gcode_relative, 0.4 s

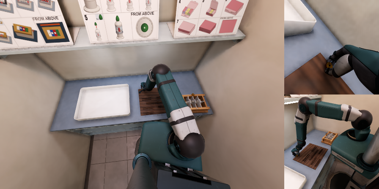R 575 278 25, 1 -1 -100, 89 46 0, 18, tips 14 30 124, 25 63 126, 7 63 125. Base. Camera 4 185 964, 47 9 -88, 18 -98 0

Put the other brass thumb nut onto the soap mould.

G91 G1 X0.0 Y0.4 Z32.3 A0.0 B0.0 C0.0 S3.0
